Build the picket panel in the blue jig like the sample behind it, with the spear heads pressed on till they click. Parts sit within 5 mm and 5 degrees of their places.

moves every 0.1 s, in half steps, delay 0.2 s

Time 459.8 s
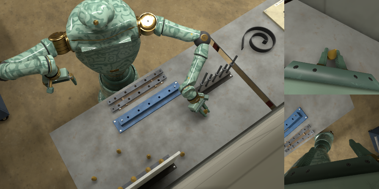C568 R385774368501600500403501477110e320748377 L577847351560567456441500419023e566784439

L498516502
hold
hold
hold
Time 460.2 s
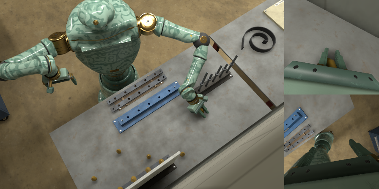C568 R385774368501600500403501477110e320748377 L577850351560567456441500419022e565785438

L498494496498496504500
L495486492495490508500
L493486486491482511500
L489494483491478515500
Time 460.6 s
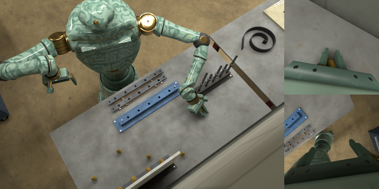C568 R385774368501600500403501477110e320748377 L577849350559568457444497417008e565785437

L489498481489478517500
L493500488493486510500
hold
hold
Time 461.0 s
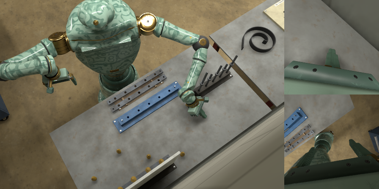C568 R385774368501600500403501477110e320748377 L575848347558571461457486411000e564786433

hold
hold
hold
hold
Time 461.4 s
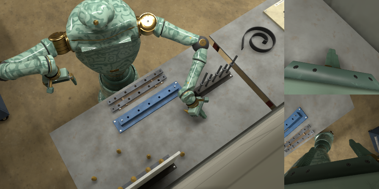C568 R385774368501600500403501477110e320748377 L575848347558571461457486411000e564786433

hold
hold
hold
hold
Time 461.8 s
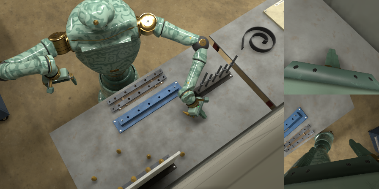C568 R385774368501600500403501477110e320748377 L575848347558571461457486411000e564786433

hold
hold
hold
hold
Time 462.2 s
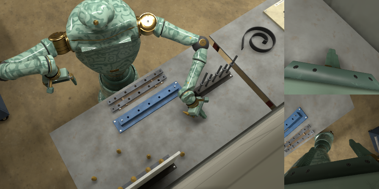C568 R385774368501600500403501477110e320748377 L575848347558571461457486411000e564786433

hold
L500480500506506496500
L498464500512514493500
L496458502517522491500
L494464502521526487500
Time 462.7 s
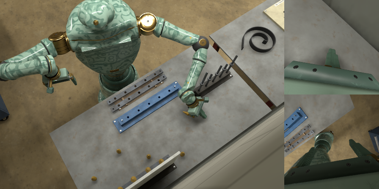C568 R385774368501600500403501477110e320748377 L575845347558571461454489412000e564785434

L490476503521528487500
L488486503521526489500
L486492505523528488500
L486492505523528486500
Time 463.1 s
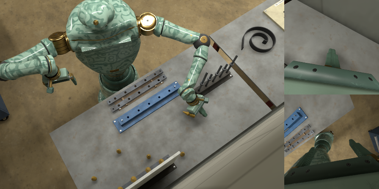C568 R385774368501600500403501477110e320748377 L573839347557572461437507422000e565782435

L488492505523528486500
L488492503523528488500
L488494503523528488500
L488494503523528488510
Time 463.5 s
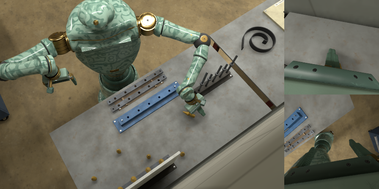C568 R385774368501600500403501477110e320748377 L570838348556574462424526440000e565781434

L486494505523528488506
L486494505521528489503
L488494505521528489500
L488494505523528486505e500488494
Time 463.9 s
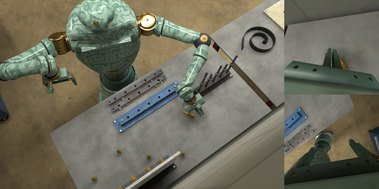C568 R385774368501600500403501477110e320748377 L568836349554576463417542463002e565780434

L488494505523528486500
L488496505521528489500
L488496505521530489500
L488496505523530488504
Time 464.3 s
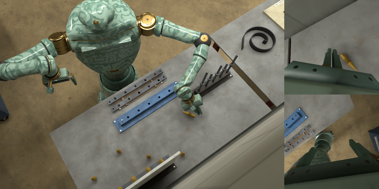C568 R385774368501600500403501477110e320748377 L565835349553577465416554490005e565778433

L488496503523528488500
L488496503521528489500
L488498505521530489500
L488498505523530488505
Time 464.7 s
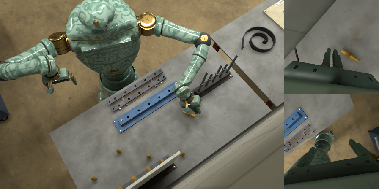C568 R385774368501600500403501477110e320748377 L563835350552578466422560517009e565777432

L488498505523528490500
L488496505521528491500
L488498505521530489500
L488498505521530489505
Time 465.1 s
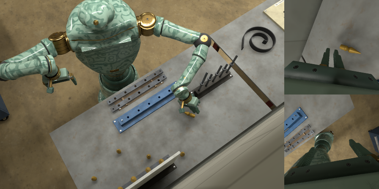C568 R385774368501600500403501477110e320748377 L560835351551580468433560544014e565776431

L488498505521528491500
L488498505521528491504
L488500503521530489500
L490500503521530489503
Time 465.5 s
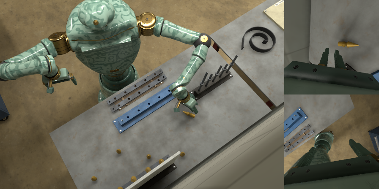C568 R385774368501600500403501477110e320748377 L557834352550581470451556567023e564776430

L488500505521530491500e497488492
L488500505521530491504e497488492
L488500505521530491500e498496494
L488502505521530491504
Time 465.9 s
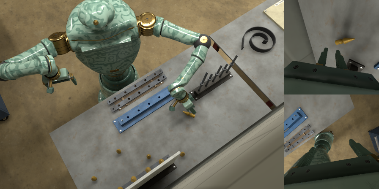C568 R385774368501600500403501477110e320748377 L555834352550582472472546584030e564774428

L490502505521530491500
L490500505521530491505
L488500505521530491500
L488502505521530491504
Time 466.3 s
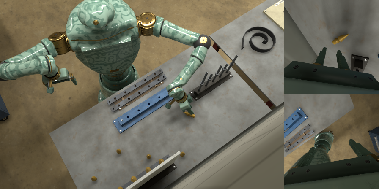C568 R385774368501600500403501477110e320748377 L553835353550583474496532595039e563774427

L488502505521530491500
L488502505521530491507
L488502505521530491500
L490502505520528493500
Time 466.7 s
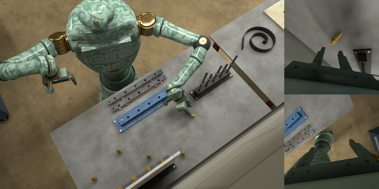C568 R385774368501600500403501477110e320748377 L550835354550583476520516597050e562774425

L492502505516522495500
L494502502510514495500
L496500500504508498500
hold
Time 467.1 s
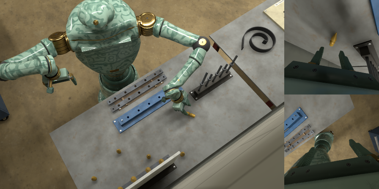C568 R385774368501600500403501477110e320748377 L548836355550584478538501592050e562774424

L500498502500500500500
hold
hold
L506524500
L514550497502498502494
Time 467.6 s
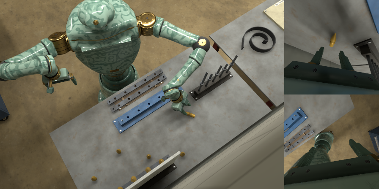C568 R385774368501600500403501477110e320748377 L548836355550584478540500592050e562774424

L520562497
L522562495
L520548493
L516532493
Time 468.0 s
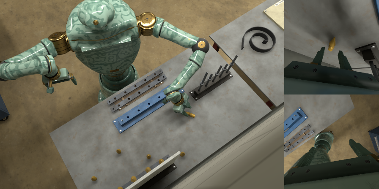C568 R385774368501600500403501477110e320748377 L551847354550584479539499592044e561780423

L508516497
hold
hold
hold
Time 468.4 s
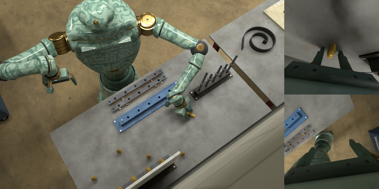C568 R385774368501600500403501477110e320748377 L554853353549584479540500592044e560782423

hold
hold
L500496500
hold
L500498502
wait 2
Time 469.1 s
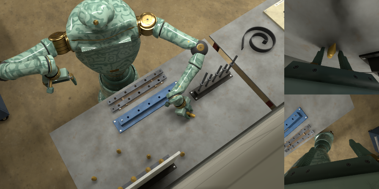C568 R385774368501600500403501477110e320748377 L554853353550584479540500592044e561782423

L500500500500500500460
L500500500500500500460
L500498500500500500471
hold
hold
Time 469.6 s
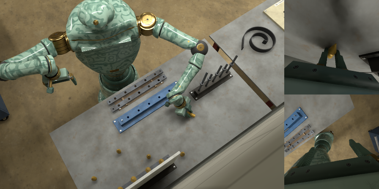C568 R385774368501600500403501477110e320748377 L554853353549584479540499592023e561782423

hold
L498472500
L498446500
L500438500496496502500e509468509
L502450500492490505500
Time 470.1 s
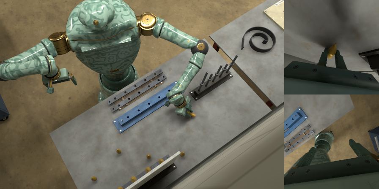C568 R385774368501600500403501477110e320748377 L554847353549584479540500592023e561779424

L502470498489484509500
L504490496483478513500
L506500498481474515500
L506500498479474513500
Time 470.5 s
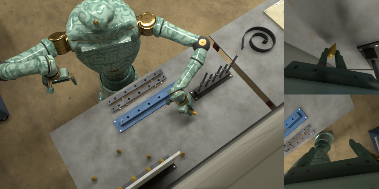C568 R385774368501600500403501477110e320748377 L554840352546585477528511595023e563776426

L504500496477474514500
L504500496477472516500
L504500498479472515500
L504500498479474515500
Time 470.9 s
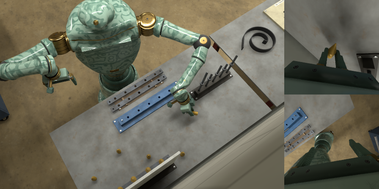C568 R385774368501600500403501477110e320748377 L556841351542586472507528596023e564777429

L504500496477474516500
L504500498477474516500
L504500498479472515500
L504500496479472515500
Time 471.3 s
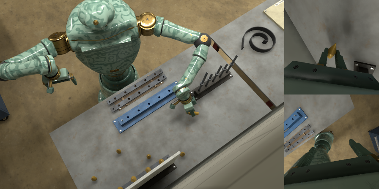C568 R385774368501600500403501477110e320748377 L557841350539585465484543589023e565778433

L504500496479472515500
L504498498477472516500
L504498498477474516500
L504498498479474515500
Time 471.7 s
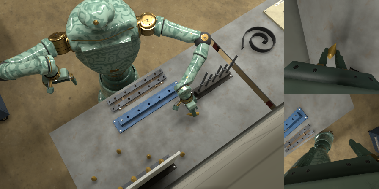C568 R385774368501600500403501477110e320748377 L557841349537584459460554574023e566779436

L504498498479472515500
L504498498477472516500
L504500498477474516500
L506498498479474513500
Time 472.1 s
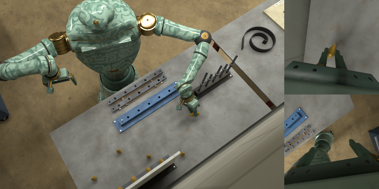C568 R385774368501600500403501477110e320748377 L558841349536581453440559555023e566780439

L504498498479472515500
L504498496477472516500
L504498498479474513500
L506498498479474515500e500500504
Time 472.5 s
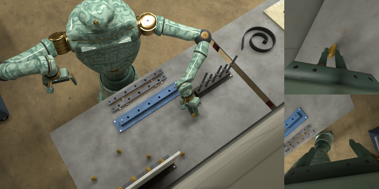C568 R385774368501600500403501477110e320748377 L560841348538576447423558527023e567781441

L506498498477474516500
L506498498477472516500
L506500500479472515500
L506498498479472515500
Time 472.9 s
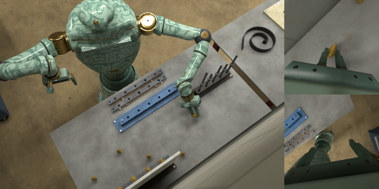C568 R385774368501600500403501477110e320748377 L561841347540572443415552505023e567782442

L506498498477472516500
L506498498477472516500
L506500500479474515500
L506498498479474513500
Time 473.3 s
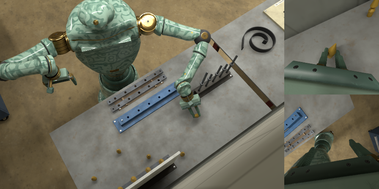C568 R385774368501600500403501477110e320748377 L562841347544567440411540478023e567784442

L506498498479472513500
L506498500477472516500
L508498499477474516500
L508500499479474515500
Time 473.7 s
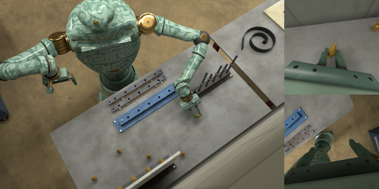C568 R385774368501600500403501477110e320748377 L564841346550562440414524455023e566786442

L508500497479474515500e497504490
L508500497481474513500
L506498500485480511500
L504498502488486507500
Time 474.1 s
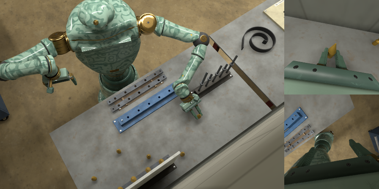C568 R385774368501600500403501477110e320749377 L566842345555558440423506436023e565788440

L502498502494492502500
hold
L500498500
hold
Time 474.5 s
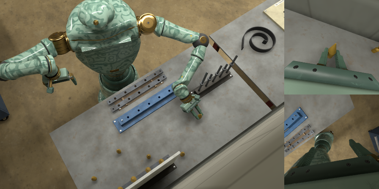C568 R385774368501600500403501477110e320748377 L566842345557557441428501431023e565789440

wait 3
L500512502498500502500
L500522502496500502500
L500526502496500500500
L498522502496500500500
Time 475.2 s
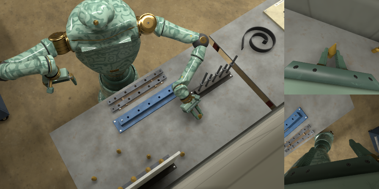C568 R385774368501600500403501477110e320748377 L566844345557557441428499431023e565790440

L498512502
hold
hold
L500502500
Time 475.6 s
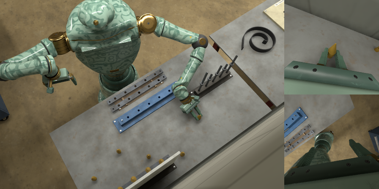C568 R385774368501600500403501477110e320748377 L566847346557556440428498431023e564791440

L500506500502502500500
hold
L500506500
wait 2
L500504500500500502527
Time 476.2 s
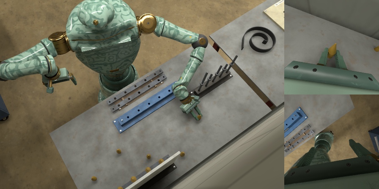C568 R384774369501600500403501477110e320748377 L566847346556556439428498431023e564791440

L498498502
L491478509
L481450519
L474432528
L469424524502504500500
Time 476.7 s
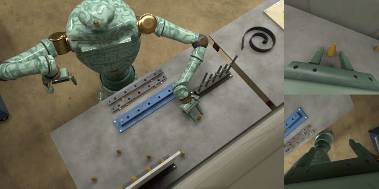C568 R385774368501600500403501477110e320748377 L565844347556556439427498431050e565790442

L466440498506510502500
L466464468508514503500
L462488436512522505500e489494449
L458500414516528507500
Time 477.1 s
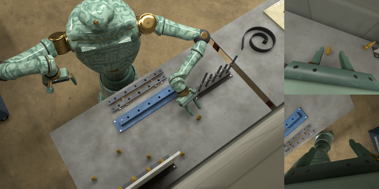C568 R385774369501600500403501477110e320748377 L558831348552559438424499435050e566786442

L456504405518532507500
L454506403518534507500
L454506405517534509500
L454506405517534509500
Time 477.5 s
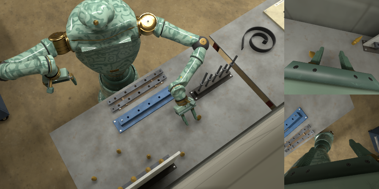C568 R385774368501600500403501477110e320748377 L549831330536568437412502452050e561786426

L456506405519532509500
L458504410516530507500
L466504432512524505500
L475502454508518503500
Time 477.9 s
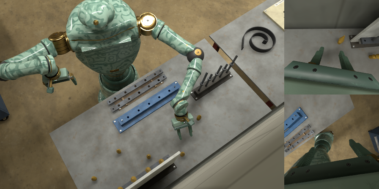C568 R385774368501600500403501477110e320748377 L540832309517579441403501475050e551786409

L488500477
L498500494500502502500
L500500500
L500500502500500500500
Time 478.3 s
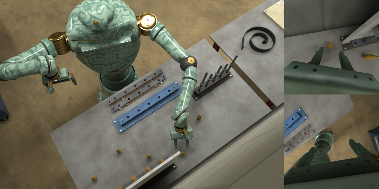C568 R385774368501600500403501477110e320748377 L536833300509582443401500485050e545785402

hold
hold
hold
L505520486500500500496
L508544471
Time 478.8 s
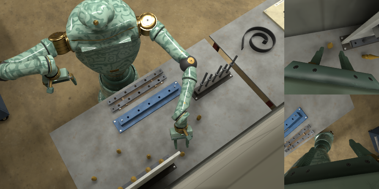C568 R385774368501600500403501477110e320748377 L536833300508582443401500485050e545786402

L510562463
L510568463
L506558472
L505542482
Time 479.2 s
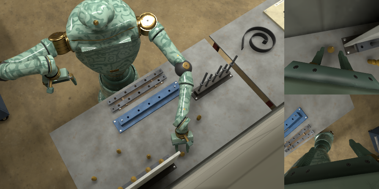C568 R385774368501600500403501477110e320748377 L538845293508582444401500486046e535791396

L503522490
hold
hold
L500498500500500498460
